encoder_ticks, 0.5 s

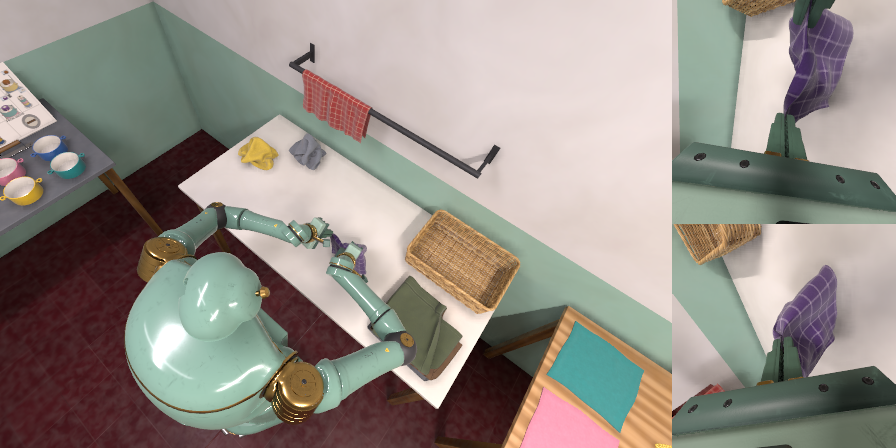R joints 71 30 -88 108 46 -83 18, 544 -61 178, 70 17 -69, -70 0 -71, 3. L joints 56 28 -70 108 44 -89 5, 541 63 176, 69 -17 -70, -71 1 -70, 2. Torso joints 368. Base. Camera 38 -304 1288, 43 29 -86, 64 -77 6
2858,2388,1043,3278,2576,1106,2250,3,2681,2365,1254,3281,2552,1035,2107,2,368,0,0,2048

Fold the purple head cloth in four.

2858,2385,1043,3274,2576,1107,2249,4,2681,2365,1254,3279,2552,1039,2105,3,368,-41,-52,2048
